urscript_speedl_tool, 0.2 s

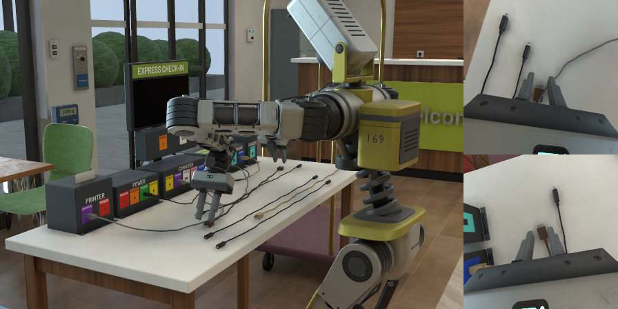R 188 478 2290, 24 87 44, 88 0 -48, 28. L -74 484 1560, -21 87 -45, -90 0 43, 28. Base. Camera 523, 0 20 98, 100 0 0

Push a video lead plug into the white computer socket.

speedl(in_tool([0.000, 0.000, 0.000, 0.00, 0.00, 0.00]), a=5) # right
rq_move(191) # right
speedl(in_tool([0.037, -0.004, 0.070, -0.02, -0.02, 0.03]), a=5) # left
rq_move(191) # left
set_base([0.000, 0.000, 0.00])
